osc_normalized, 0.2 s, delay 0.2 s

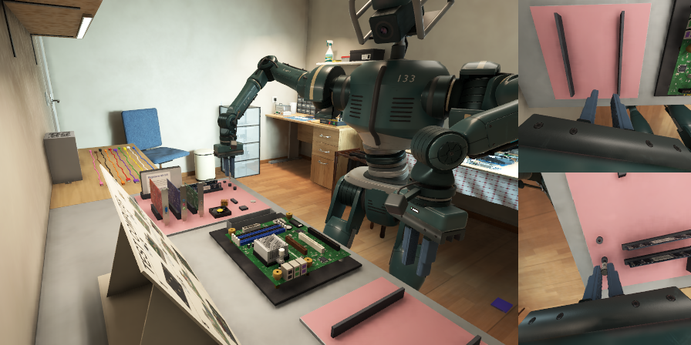R 209 -538 67, 0 1 -100, 96 -28 -1, 11. L 476 228 131, -1 1 -100, -52 -85 0, 24. Base. Camera 1000 319 443, -71 -63 -31, -66 75 1

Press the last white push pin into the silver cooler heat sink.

[0.149, 0.204, 0.048, 0.000, 0.000, 0.000, 1.00, 0.000, 0.000, 0.000, 0.000, 0.000, 0.000, 0.57, 0.000, 0.000, 0.000]
